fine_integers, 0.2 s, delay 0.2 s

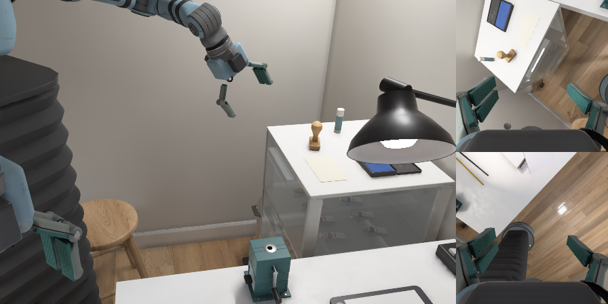R 553 -211 461, 0 0 -100, 0 -100 0, 120. L 364 532 386, 33 38 -86, -22 -86 -46, 120. Camera 861 -308 773, -49 73 -49, 83 56 2
55299,-21150,46104,31413,9,-13,11998,36437,53152,38625,-26386,4023,-3833,11999

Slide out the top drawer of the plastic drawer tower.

55290,-21166,46123,31410,9,-14,11999,37805,54364,35909,-21799,6334,-5018,12000
